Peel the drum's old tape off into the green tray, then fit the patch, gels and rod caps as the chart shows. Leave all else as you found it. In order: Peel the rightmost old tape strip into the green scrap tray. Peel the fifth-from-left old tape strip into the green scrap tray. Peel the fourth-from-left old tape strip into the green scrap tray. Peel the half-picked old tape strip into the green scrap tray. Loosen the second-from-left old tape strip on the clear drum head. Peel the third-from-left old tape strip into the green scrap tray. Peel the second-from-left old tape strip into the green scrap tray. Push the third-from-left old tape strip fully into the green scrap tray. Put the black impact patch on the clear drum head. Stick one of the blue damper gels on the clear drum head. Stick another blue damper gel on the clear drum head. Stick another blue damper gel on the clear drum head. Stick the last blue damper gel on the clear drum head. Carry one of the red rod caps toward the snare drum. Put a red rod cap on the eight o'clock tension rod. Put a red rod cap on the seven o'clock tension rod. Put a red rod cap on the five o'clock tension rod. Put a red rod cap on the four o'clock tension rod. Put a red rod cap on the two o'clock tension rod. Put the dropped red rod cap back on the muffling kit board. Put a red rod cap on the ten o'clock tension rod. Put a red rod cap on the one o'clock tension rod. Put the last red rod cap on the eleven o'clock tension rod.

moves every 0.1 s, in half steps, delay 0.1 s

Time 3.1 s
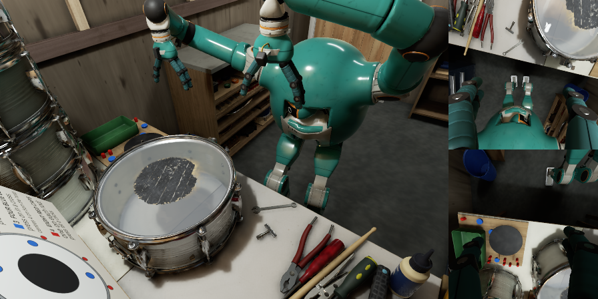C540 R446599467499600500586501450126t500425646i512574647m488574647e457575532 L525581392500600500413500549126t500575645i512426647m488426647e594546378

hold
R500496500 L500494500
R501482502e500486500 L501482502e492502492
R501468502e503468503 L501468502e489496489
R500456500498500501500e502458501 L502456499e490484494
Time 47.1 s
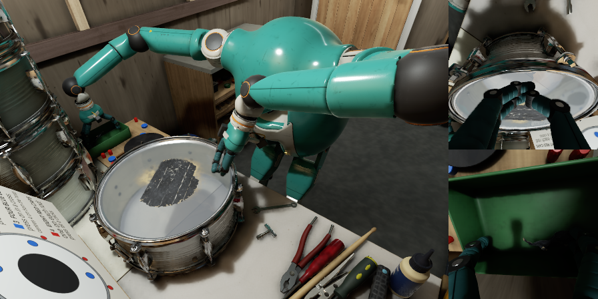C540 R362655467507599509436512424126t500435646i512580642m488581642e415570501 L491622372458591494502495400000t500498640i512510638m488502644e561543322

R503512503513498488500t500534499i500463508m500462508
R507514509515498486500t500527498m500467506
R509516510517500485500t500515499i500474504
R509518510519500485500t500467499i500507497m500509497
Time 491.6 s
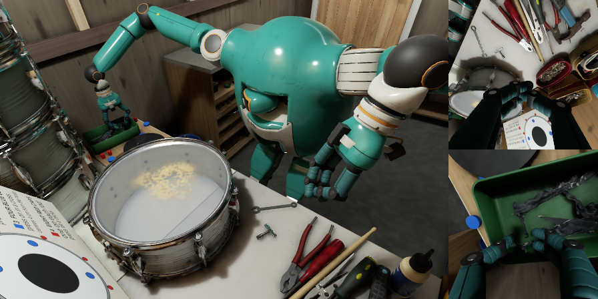C540 R376651482507600505418509444030t500476646i512523646m488523646e425554516 L536593325459591495502495400000t500499639i512507641m488501645e633549339

hold
R500500500
hold
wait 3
R498496501499498502500t500492500i500508500m500508500
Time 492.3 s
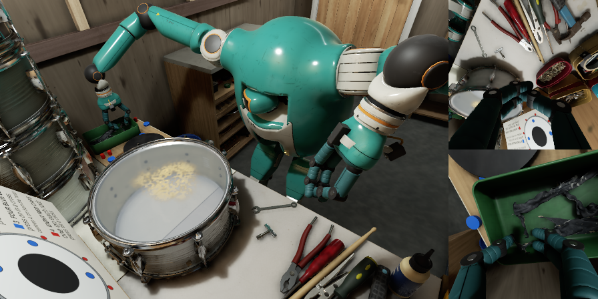C540 R377651482507600505418509444030t500476646i512523646m488523646e425554516 L536593325459591495502495400000t500499639i512507641m488501645e633549339

R496492501497496505500t500484500i500516500m500516500
R496490499497494505500t500477500i500523500m500523500
R495490497497494505500t500475499i500522500m500522500
R495490497499496504500t500478499
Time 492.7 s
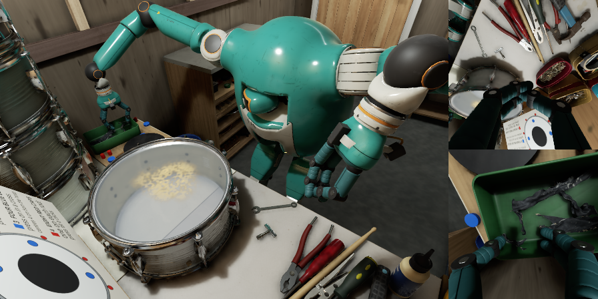C540 R375649481504600503420504440071t500456646i512543647m488544647e427552517 L536593325459591495502495400000t500499639i512507641m488501645e633549339

R496492499499496502500t500483498
R494496500500494500500t500488498i500504500
R493498498500494500500
R495500497500496500500t500496499i500501500
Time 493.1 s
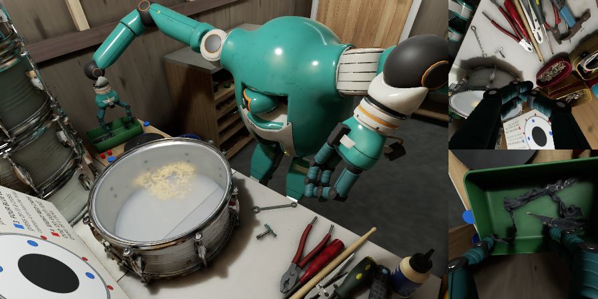C540 R374648481502600502422503438092t500442644i512551647m488550647e427552517 L536593325459591495502495400000t500499639i512507641m488501645e633549339

R495500497500496500500t500499500
R493500498499494498500t500502501
R493500496500494500500t500505501
R495500495500496500500t500507501
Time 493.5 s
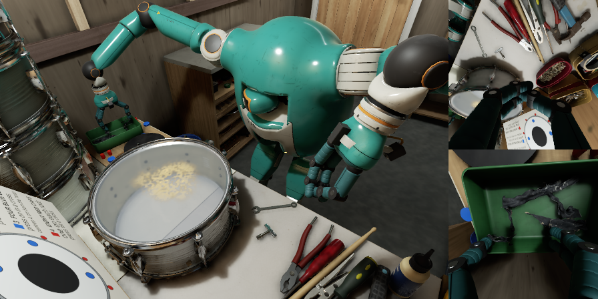C540 R373648480503600502424504435093t500441644i512551647m488551647e426553516 L536593325459591495502495400000t500499639i512507641m488501645e633549339

R495500495500496500500t500506501
R493500496500494500500
R495500495500494500500
R495500497500496500500t500501500
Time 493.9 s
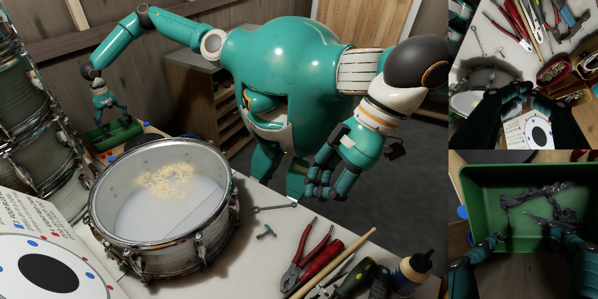C540 R372648479503600502427504431087t500447646i512551647m488551647e425554515 L536593325459591495502495400000t500499639i512507641m488501645e633549339

R495500497500496500500
R495502497500494500500
R495502497502494499500
R495504495505494495500
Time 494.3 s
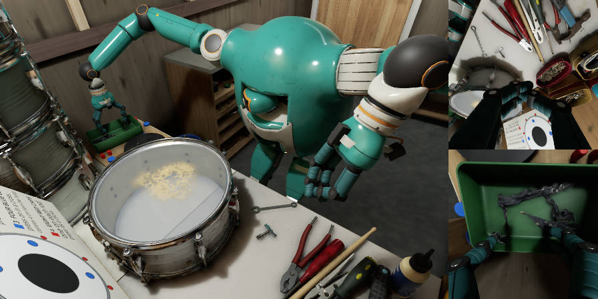C540 R371648479503600503430504429086t500447645i512551647m488551647e424555515 L536593325459591495502495400000t500499639i512507641m488501645e633549339

R495508495509496489500
R497510497515498488500
R499510498515500488500
R500512500517500485500
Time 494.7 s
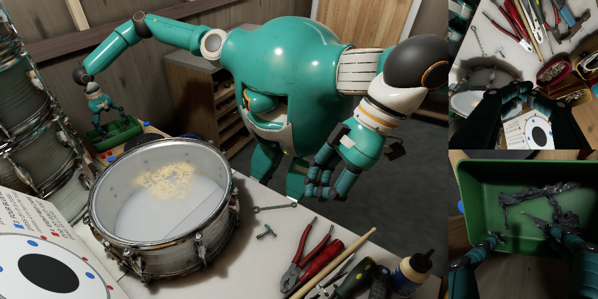C540 R370649478510599511432515428087t500448645i512552647m488551647e421560511 L536593325459591495502495400000t500499639i512507641m488501645e633549339

R501512502518500483500
R500512500517500485500
R500510500513500488500t500498500i500502500m500502500
R501506502511498489500m500503500
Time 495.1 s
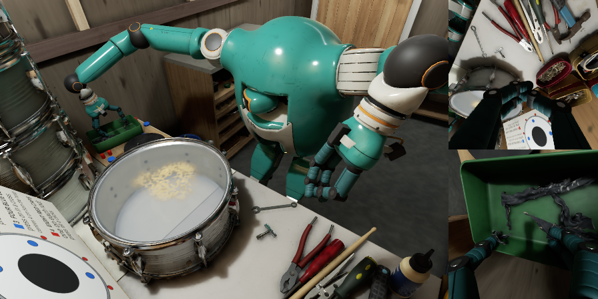C540 R370651478521595522435531431086t500448645i512551647m488551646e417567504 L536593325459591495502495400000t500499639i512507641m488501645e633549339

R501502504512496491500t500496500i500505500m500505500
R501500504512494491500i500505500m500506500
R501500504510494491500t500497500i500505500m500506500
R501500504510494491500t500497500i500507500m500507500
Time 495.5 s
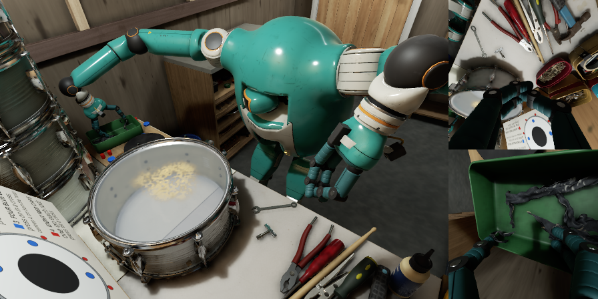C540 R370650479526592530439539431094t500444646i512555646m488555647e415571500 L536593325459591495502495400000t500499639i512507641m488501645e633549339

R501500502510494491500
R501500502510496491500t500495500i500508500m500508499
R501500502511496493500m500508499
R503500503511494493500t500492500i500509500m500510499
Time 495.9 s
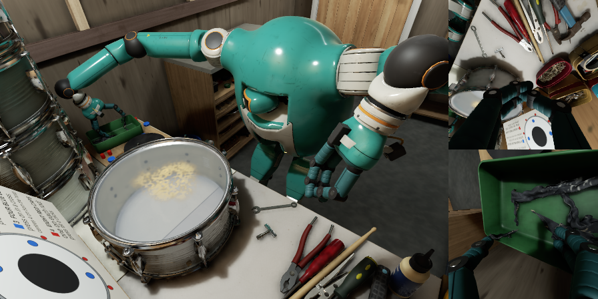C540 R370648479530589536443547432102t500441646i512560647m488560647e413573496 L536593325459591495502495400000t500499639i512507641m488501645e633549339

R501500504509494493500t500493499i500508499m500509499
R501502502508496492500t500491499i500510499m500511498
R500502500508496492500t500497500i500509499m500510498
R501502502509494493500t500497500i500511498m500512497
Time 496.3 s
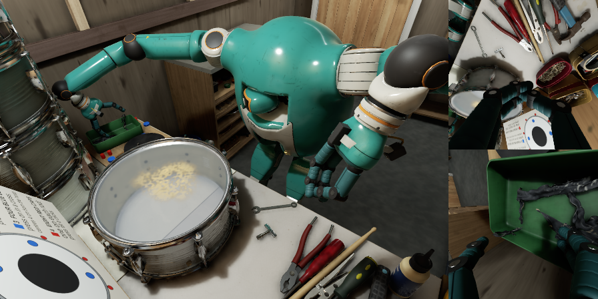C540 R370646480533585542448553433118t500431645i512566647m488567647e412575492 L536593325459591495502495400000t500499639i512507641m488501645e633549339

R501502502509494493500i500510498
hold
Ri500507498
Rm500505499
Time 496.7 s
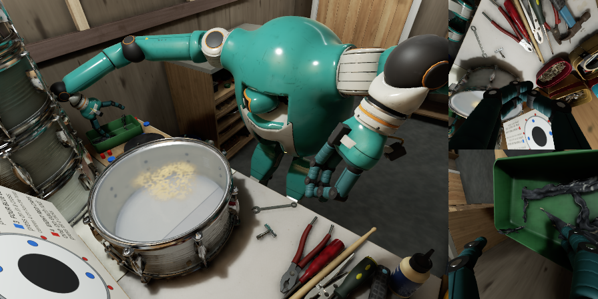C540 R370645480534583545451556434124t500430645i512570647m488572646e412575491 L536593325459591495502495400000t500499639i512507641m488501645e633549339

hold
Ri500506497m500504499
Rm500503499
Ri500505498m500502499
Ri500504498
Rm500502499
Ri500504498m500501499
Ri500503499
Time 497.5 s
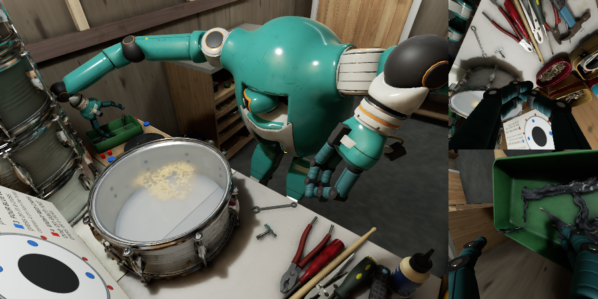C540 R370646480533583545450556433123t500430645i512570646m488571646e412575491 L536593325459591495502495400000t500499639i512507641m488501645e633549339

Rm500501499
Rm500501500
Ri500503499m500501500
Rm500500501
Rm500499500
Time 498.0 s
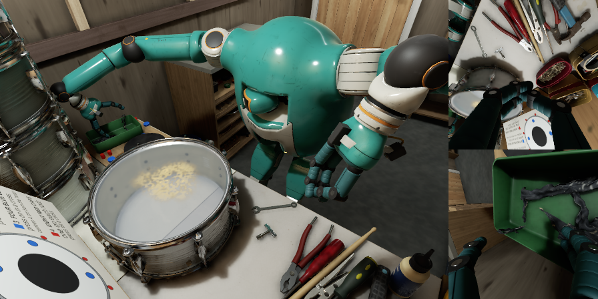C540 R370646480533583545451556433123t500430645i512570646m488570646e412575490 L536593325459591495502495400000t500499639i512507641m488501645e633549339

Ri500502499
Ri500502500m500499500
R502504499
R502496499m500499501
R500492500500500500500
R500490500497500503500i500501500
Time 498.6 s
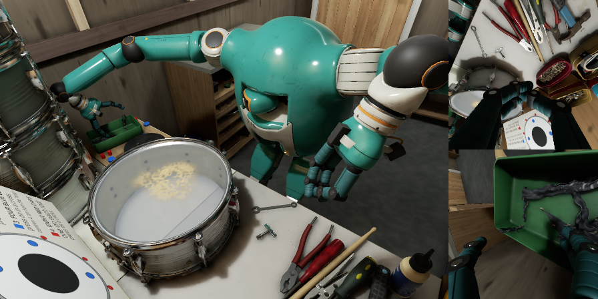C540 R370645480534583545451556434123t500430645i512570646m488570646e412575490 L536593325459591495502495400000t500499639i512507641m488501645e633549339

R499490498491500507500m500499500
R498492499486500510500
R498492499486500510500i500499500
R499494498489500507500i500499500
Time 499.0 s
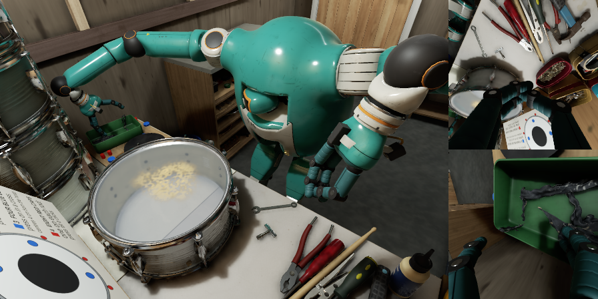C540 R369643480529587539448548430122t500430645i512571647m488569646e413572495 L536593325459591495502495400000t500499639i512507641m488501645e633549339

R499496498493500504500i500498500
hold
hold
hold
R501498502497500503500
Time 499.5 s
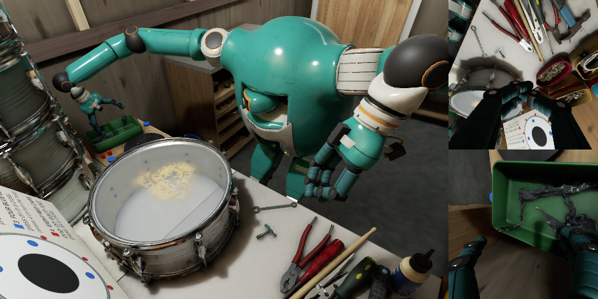C540 R369643479526590535447544428121t500430645i512569646m488568647e414569498 L536593325459591495502495400000t500499639i512507641m488501645e633549339

R501494504491500507500
R502488506487500512500
R504486505485500512500
R503488503486500510500
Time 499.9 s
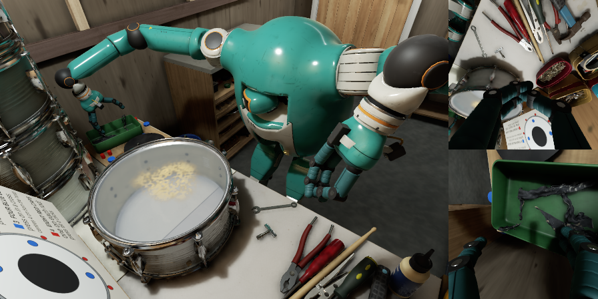C540 R369642480522593530445537425121t500430645i512569646m488568647e416566503 L536593325459591495502495400000t500499639i512507641m488501645e633549339

R502492501489500507500
R501496502495500504500
hold
hold
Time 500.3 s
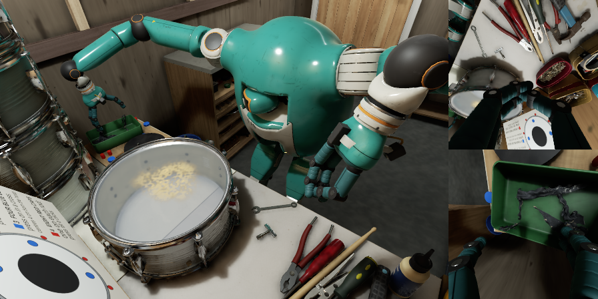C540 R370640480517596523443528423121t500430645i512569646m488568647e419561508 L536593325459591495502495400000t500499639i512507641m488501645e633549339

R494502502500490500500t500508500i500491500m500491500
R490504501502478499500t500512500i500487500m500488500
R485506500503472497500t500511500i500488500m500488500
R482506497503470497500t500507500i500488500m500488500
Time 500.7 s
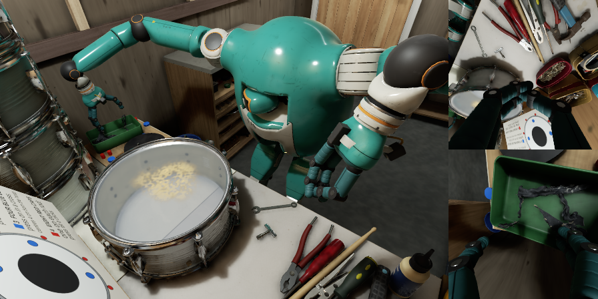C540 R369640480515596524449529419107t500437645i512562647m488561647e419562507 L536593325459591495502495400000t500499639i512507641m488501645e633549339

R482506495504470499500t500505500i500487500m500488500
R482506497504468501500t500504500i500487500m500488500
R482508495504464499500t500506500i500488500m500488500
R481506493504464499500t500508500i500488500m500488500e496502485
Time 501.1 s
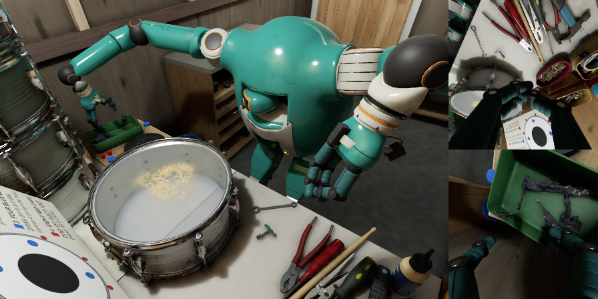C540 R364642480509595531473532409083t500446646i512546646m488546647e417565504 L536593325459591495502495400000t500499639i512507641m488501645e633549339

R484504494502462501500t500509500i500488500m500488500
R484504494501460502500t500509500i500488500m500488500
R486506495500460500500t500509500i500488500m500488500
R486502494498460501500t500509500i500488500m500488500
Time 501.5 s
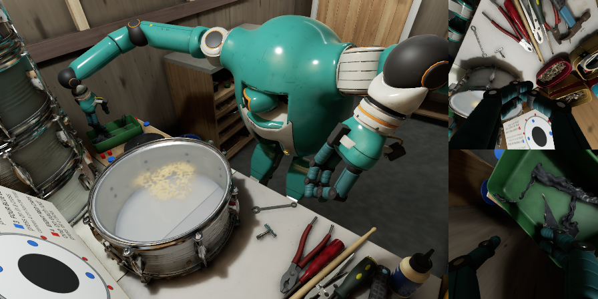C540 R360643478501594533497533406062t500455646i512535647m488534647e416565503 L536593325459591495502495400000t500499639i512507641m488501645e633548339

R485502492498458501500t500512500i500495500m500502500
R485502492498456501500t500512500i500495500
R487502489498456499500t500512500i500496500
R489502489498456499500t500502499i500497499m500494499
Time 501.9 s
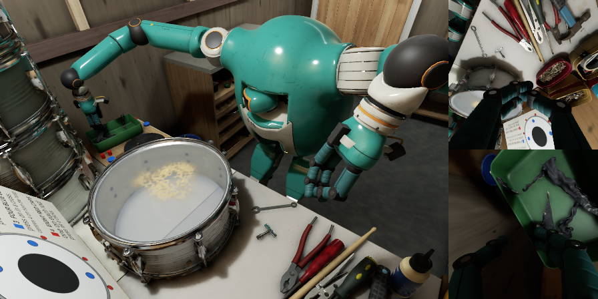C540 R357643476490595530532532411041t500470646i512525647m488530647e417564505 L536593325459591495502495400000t500499639i512507641m488501645e633548339

R490502486498456501500t500510497i500489497m500483497
R492502486498456501500t500504500i500499500m500495500
R492502488498456499500i500501501m500498501
R494502487499456498500t500507498i500495499m500495499
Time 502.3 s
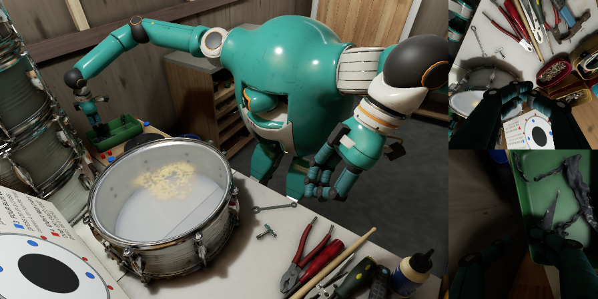C540 R355644473482595524557530423025t500477644i512518645m488520646e418563507 L536593325459591495502495400000t500499639i512507641m488501645e633548339

R496502487499456498500t500500501i500502500m500499500
R498502484500458500500m500501500
R500500484501458504500i500504501m500503501
R502500485502458506500
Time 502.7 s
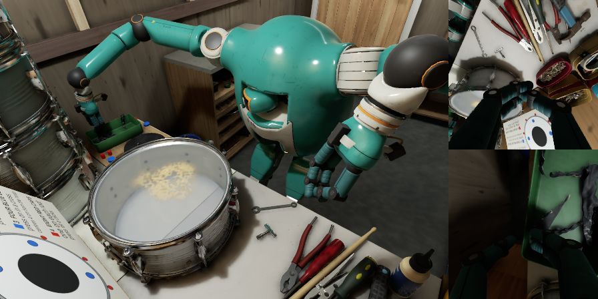C540 R354644470476596517579529446025t500479645i512520646m488520646e419561508 L536593325459591495502495400000t500499639i512507641m488501645e633548339

R503500489502460506500t500499500
R505502488502460506500
R505500488502462508500
R508500490502462508500
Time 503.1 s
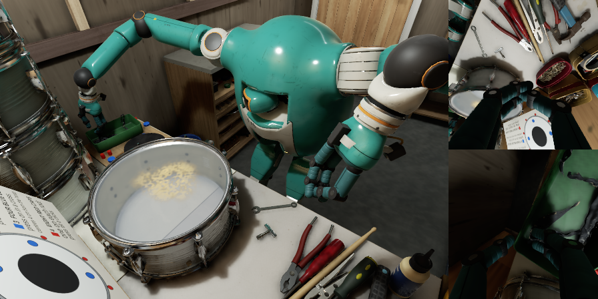C540 R354645467468594509590533473028t500477646i512522646m488522647e421559511 L536593325459591495502495400000t500499639i512507641m488501645e633548339

R508500492502464508500
R508500492501466510500
R509502493499470513500
R509502495499470511500
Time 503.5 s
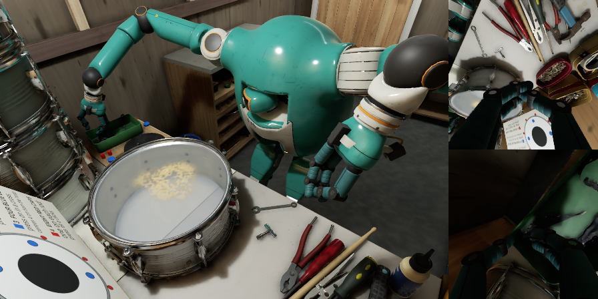C540 R356644465460592501592540499028t500477646i512522646m488522647e423556514 L536593325459591495502495400000t500499639i512507641m488501645e633548339

R508502498500472500500
R505506496504476484500
R499510498507488465500
R499516496510496452500
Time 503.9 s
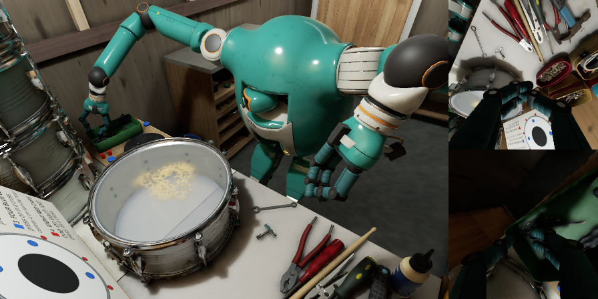C540 R357645464462592493590539519028t500477646i512522646m488522647e425554515 L536593325459591495502495400000t500499639i512507641m488501645e633548339

R503518495509498450500
R506516498509500456500e469546448
R507516504508500461500e471540448
R507514504507500467500
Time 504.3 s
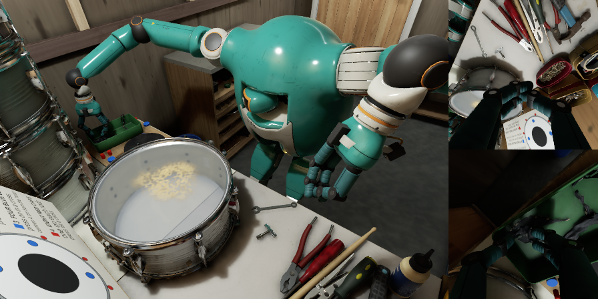C540 R358649464496600499598504521028t500477646i512522646m488522647e418564506 L536593325459591495502495400000t500499639i512507641m488501645e633549339

R503508503505500480500
hold
hold
hold
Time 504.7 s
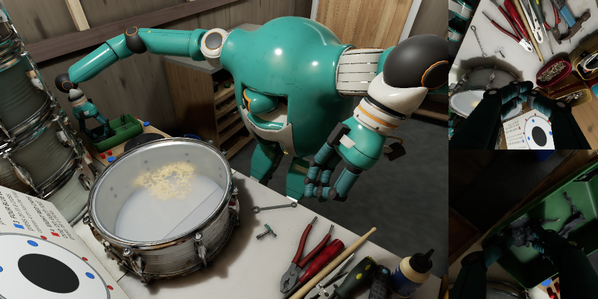C540 R360651464512599502597488522028t500477646i512522646m488522647e414570499 L536593325459591495502495400000t500499639i512507641m488501645e633549339

R501508504505500486500
R504514505507500471500
R504516501507500467500
R504514501507500471500
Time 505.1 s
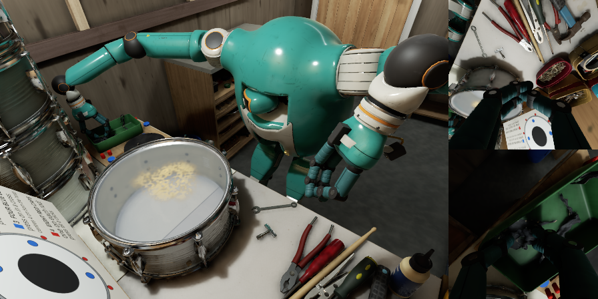C540 R360652465525597505594474521028t500477646i512522646m488522647e412577489 L536593325459591495502495400000t500499639i512507641m488501645e633549339

R504512499503498482500
R506514498504498491500e499534465
Re500528479
R506514498
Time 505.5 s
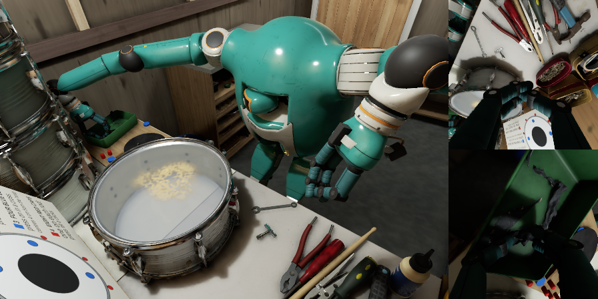C540 R360652465534594507592466520028t500477646i512522646m488522647e411582482 L536593325459591495502495400000t500499639i512507641m488501645e633549339

R502512493t500500499e500522479
Re500530479
R503506495
hold
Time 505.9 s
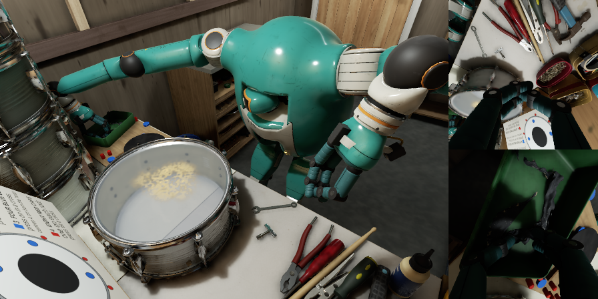C540 R360653465535593508591464520027t500478645i512521646m488522647e411586480 L536593325459591495502495400000t500499639i512507641m488501645e633549339

hold
Ri500501501
Rt500499501
hold
Rt500498501
Ri500501500
Rt500498501
hold
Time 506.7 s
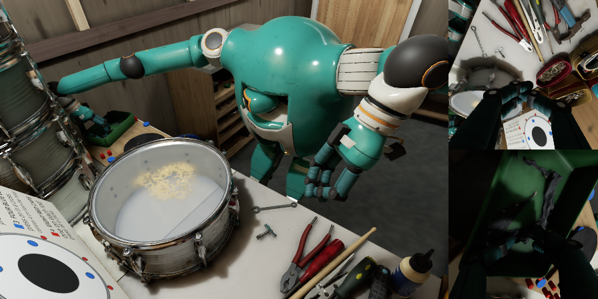C540 R361653465535593508591464520027t500478645i512522647m488522647e411587479 L536593325459591495502495400000t500499639i512507641m488501645e633549339

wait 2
R499502498499502502500
R501498498498504507500t500499501
R502496499499504511500t500505499i500495499m500495499
R502496501497506513500t500511496i500491497m500491497
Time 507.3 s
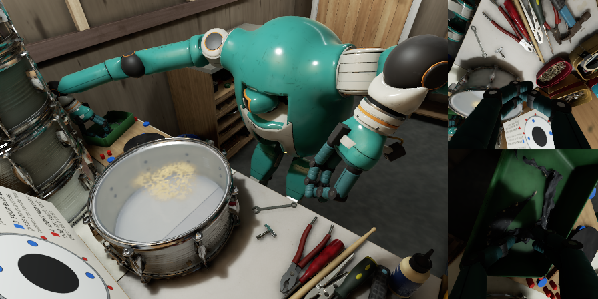C540 R361653464533594507592466519027t500477646i512522647m488522647e412586484 L536593325459591495502495400000t500499639i512507641m488501645e633549339

R503498503497510513500t500507498i500494499m500494499
R502500506498510509500
R502504508498508507500t500499501i500500501m500501501
R502506508499508504500
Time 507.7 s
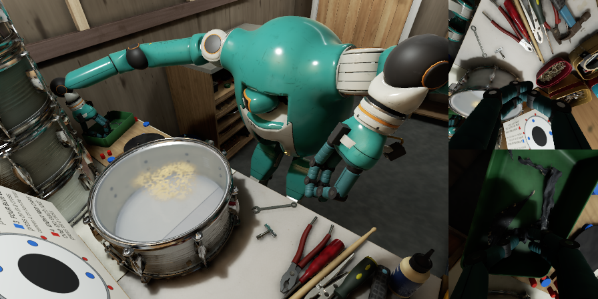C540 R361653465525597504596474513014t500484644i512516646m488516645e413583494 L536593325459591495502495400000t500499639i512507641m488501645e633549339

R502508506501506502500i500499500m500500501
R502512506m500499500
R502514506m500499500
R501512504500500500500t500499501
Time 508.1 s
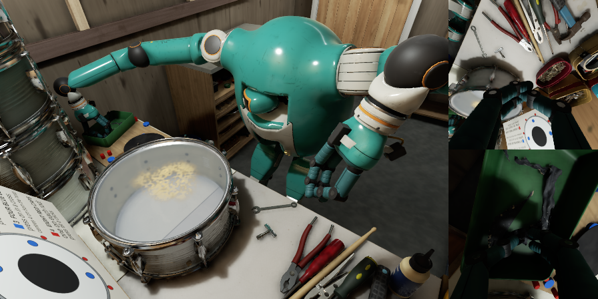C540 R362654466523597502597477510014t500484644i512515646m488516646e414583497 L536593325459591495502495400000t500499639i512507641m488501645e633549339

R501510504i500501500m500501500
Rt500498501i500501501
R501508504
Ri500502501
hold
R500508500502502499500
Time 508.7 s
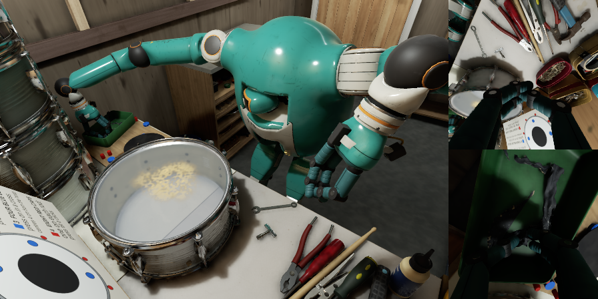C540 R361655466523597502597477510014t500485644i512515646m488517646e414583498 L536593325459591495502495400000t500499639i512507641m488501645e633549339

R498508494
R498508492499502498500
R499508490499502498500t500496502
R501508489t500492502i500505501m500504501
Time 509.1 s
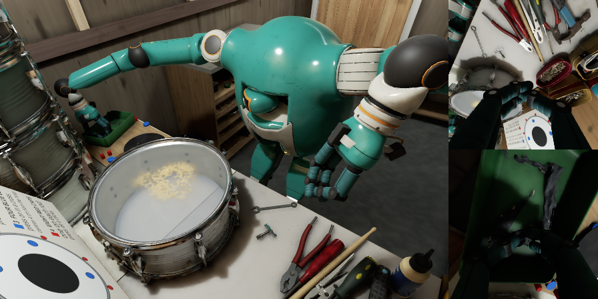C540 R361655465523597502597477508013t500486643i512516646m488517646e414584496 L536593326459591495502495400000t500499639i512507641m488501645e633549339

R504506491499500498500t500485502i500512501m500511501
R506506490499500496500t500480502i500516500m500515500
R506506492499502496500t500480503i500516501m500513500
R506504492499502496500t500479503i500514500
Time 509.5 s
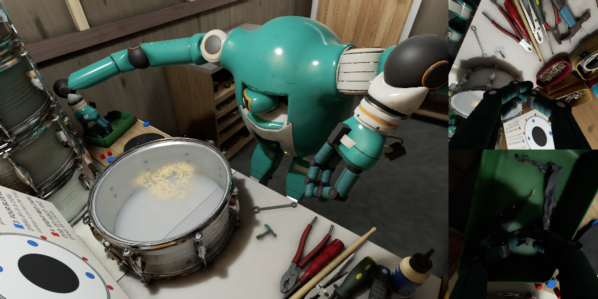C540 R362655464524597502597476507025t500482643i512523646m488525647e414584496 L536593326459591495502495400000t500499639i512507641m488501645e633549339

R506506492499500496500t500478503i500511500
R506506492499500496500t500477503m500505500
R509506493501502496500t500478502i500508500m500506500
R509506493501502496500t500477502m500508500
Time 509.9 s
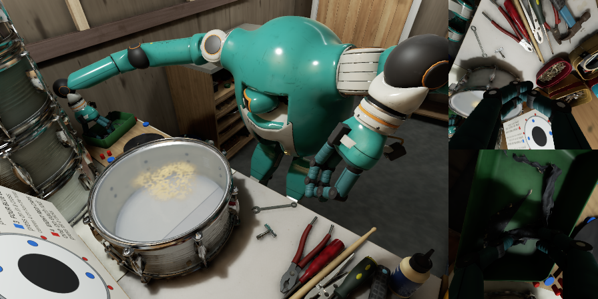C540 R363654463526597502596474506039t500474643i512532646m488528646e414584496 L536593325459591495502495400000t500499639i512507641m488501645e633549339

R509506493t500477503i500507501m500510501
R507508494t500477503i500507501m500511501
R503510497499500498500t500478502m500511501
Rt500478501m500511500
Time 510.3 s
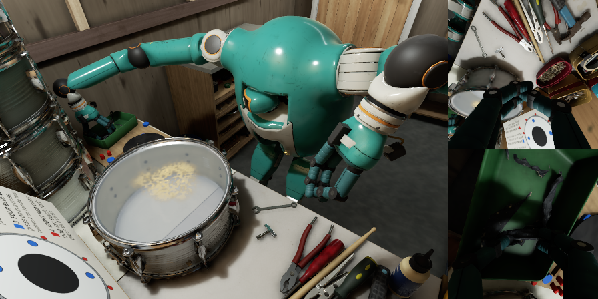C540 R364653463527596501596473504046t500468644i512533646m488529646e414583496 L536593325459591495502495400000t500499639i512507641m488501645e633549339

hold
Ri500506501m500512500
Rt500477502m500512501
Rm500513501
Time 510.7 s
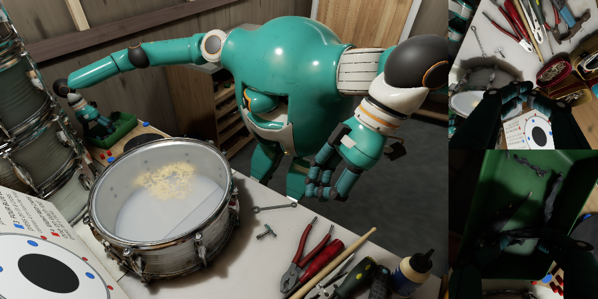C540 R364653463527596501596473504047t500468644i512534646m488530646e414583496 L536593325459591495502495400000t500499639i512507641m488501645e633549339

Ri500506501
hold
Rm500512500
Ri500505501m500512500
Rt500480501
hold
Rt500481501
Ri500504501
Rt500482501i500504500
hold
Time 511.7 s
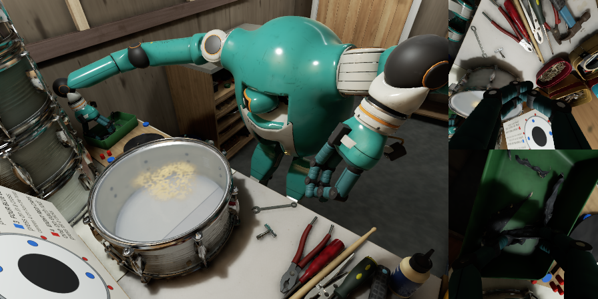C540 R364653463527596501596473504050t500466645i512534647m488533647e414583496 L536593325459591495502495400000t500499639i512507641m488501645e633549339

Rt500483501
Ri500504500
R504514499t500477500i500510500m500518499
R508512498t500472499i500515499m500522498
R512510497t500471499i500516500m500524498
R512510497t500471498i500515499m500523497
R512512499t500473498i500514499m500519498
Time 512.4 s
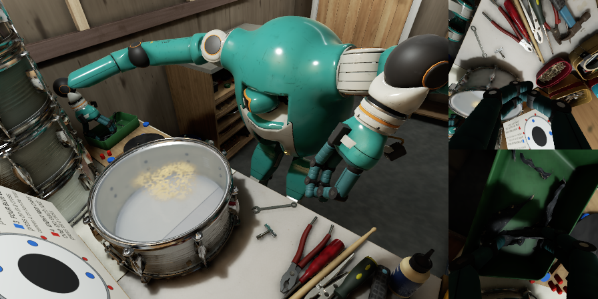C540 R365653462527596501596473504062t500461645i512538647m488541646e414583497 L536593325459591495502495400000t500499639i512507641m488501645e633549339

R514512498i500515499
R515510500
R515510500t500484500i500504501m500506501
R512510499t500503501i500492500m500490500
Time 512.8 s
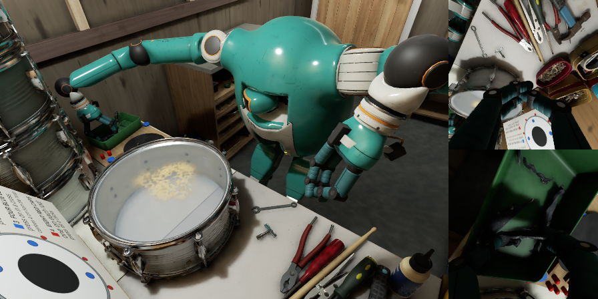C540 R367653462527596501596473505068t500456645i512538646m488545646e415582499 L536593325459591495502495400000t500499639i512507641m488501645e633549339

Rt500518498i500484497m500480498
R506512500t500526496i500482496m500476496
Rt500522496i500485497m500483497
Rt500511499i500491500m500491500
